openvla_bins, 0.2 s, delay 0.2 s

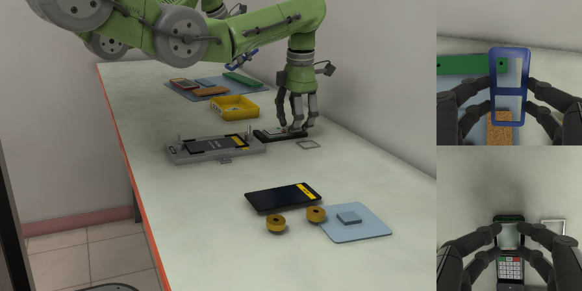R 182 -53 908, 2 86 51, 35 47 -81, 17, tips 18 -16 146, 18 17 146, -18 17 147, -18 -19 147. L 67 -274 1189, 43 66 62, 46 42 -78, 41, tips 18 28 146, 18 -30 146, -18 -30 146, -18 28 146. Base. Camera 353, 1 -91 -41

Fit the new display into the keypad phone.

128 129 129 117 127 131 6 128 128 128 128 128 128 128 128 128 128 128 128 128 128 128 128 128 128 53 128 128 128 128 128 128 128 128 128 128 128 128 128 128 128
